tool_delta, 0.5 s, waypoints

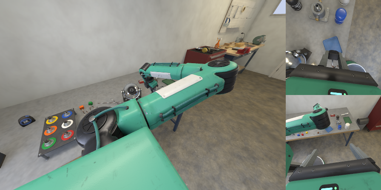R 415 117 129, -32 63 71, 86 -11 49, 110. L 81 447 611, 29 93 20, 56 0 -83, 31. Camera 616, 0 62 78, 100 0 0

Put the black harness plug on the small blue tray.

R500500500 L498501608501500500490
